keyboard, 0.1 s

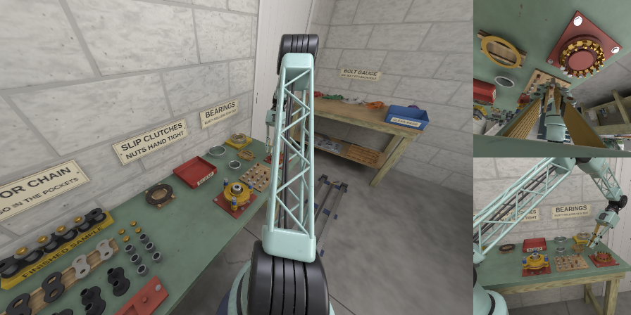R 208 567 818, -20 76 -62, 95 0 -31, 13. Base. Camera 670, 0 61 79, 100 0 0

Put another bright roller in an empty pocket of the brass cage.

> d8 w11 x4
